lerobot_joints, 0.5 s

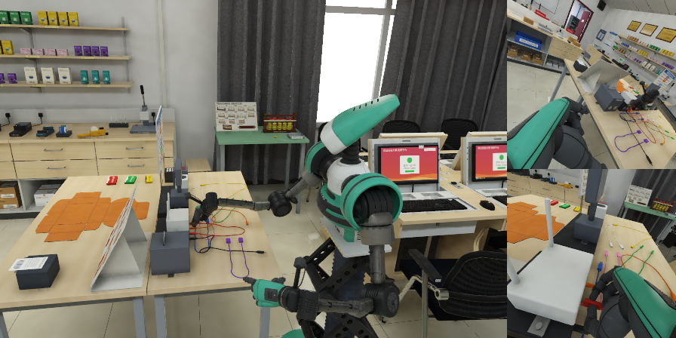R joints 38 12 -18 76 -23 -96 110, 612 -313 89, 41 -4 -91, -10 -100 0, 0, tips 15 36 106, 19 57 109, 6 46 63, -10 43 56, -22 42 51. L joints 1 25 32 107 95 -90 13, 396 288 218, -14 -90 -40, -99 15 1, 72, tips 15 12 123, 15 -106 124, 6 -44 74, -10 -40 67, -21 -39 60. Torso joints 301. Base. Camera 603 1211 934, -16 -92 -35, -99 16 3
{"right_j1.pos": 38.1, "right_j2.pos": 11.7, "right_j3.pos": -18.1, "right_j4.pos": 75.6, "right_j5.pos": -22.8, "right_j6.pos": -95.6, "right_j7.pos": 110.1, "right_grip.pos": 0, "right_thumb_x.pos": 15.2, "right_thumb_y.pos": 36.1, "right_thumb_z.pos": 106.1, "right_index_x.pos": 18.5, "right_index_y.pos": 56.7, "right_index_z.pos": 109.3, "right_middle_x.pos": 6.2, "right_middle_y.pos": 45.6, "right_middle_z.pos": 62.7, "right_ring_x.pos": -9.7, "right_ring_y.pos": 42.7, "right_ring_z.pos": 55.8, "right_little_x.pos": -21.9, "right_little_y.pos": 41.5, "right_little_z.pos": 50.7, "left_j1.pos": 0.9, "left_j2.pos": 25.5, "left_j3.pos": 31.9, "left_j4.pos": 107.0, "left_j5.pos": 94.8, "left_j6.pos": -90.4, "left_j7.pos": 12.8, "left_grip.pos": 75, "left_thumb_x.pos": 15.2, "left_thumb_y.pos": 12.3, "left_thumb_z.pos": 123.0, "left_index_x.pos": 15.4, "left_index_y.pos": -105.6, "left_index_z.pos": 123.8, "left_middle_x.pos": 6.1, "left_middle_y.pos": -43.9, "left_middle_z.pos": 74.1, "left_ring_x.pos": -9.6, "left_ring_y.pos": -40.5, "left_ring_z.pos": 66.6, "left_little_x.pos": -21.5, "left_little_y.pos": -38.9, "left_little_z.pos": 59.8, "t1.pos": 300.7, "forward.pos": 0.0, "left.pos": 0.0, "turn_left.pos": 0.0}

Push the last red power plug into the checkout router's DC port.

{"right_j1.pos": 43.1, "right_j2.pos": 9.8, "right_j3.pos": -18.3, "right_j4.pos": 67.1, "right_j5.pos": -23.9, "right_j6.pos": -95.0, "right_j7.pos": 113.4, "right_grip.pos": 1, "right_thumb_x.pos": 21.6, "right_thumb_y.pos": 63.1, "right_thumb_z.pos": 85.8, "right_index_x.pos": 25.1, "right_index_y.pos": 29.7, "right_index_z.pos": 86.0, "right_middle_x.pos": 6.2, "right_middle_y.pos": 45.3, "right_middle_z.pos": 61.9, "right_ring_x.pos": -10.7, "right_ring_y.pos": 43.5, "right_ring_z.pos": 55.5, "right_little_x.pos": -21.4, "right_little_y.pos": 41.3, "right_little_z.pos": 51.0, "left_j1.pos": 1.2, "left_j2.pos": 25.6, "left_j3.pos": 31.4, "left_j4.pos": 106.6, "left_j5.pos": 94.5, "left_j6.pos": -90.2, "left_j7.pos": 12.8, "left_grip.pos": 75, "left_thumb_x.pos": 15.1, "left_thumb_y.pos": 12.0, "left_thumb_z.pos": 123.1, "left_index_x.pos": 15.7, "left_index_y.pos": -105.7, "left_index_z.pos": 124.2, "left_middle_x.pos": 6.1, "left_middle_y.pos": -43.9, "left_middle_z.pos": 74.0, "left_ring_x.pos": -9.7, "left_ring_y.pos": -40.6, "left_ring_z.pos": 66.5, "left_little_x.pos": -20.6, "left_little_y.pos": -38.6, "left_little_z.pos": 59.1, "t1.pos": 301.1, "forward.pos": 0.2, "left.pos": 0.1, "turn_left.pos": 0.0}
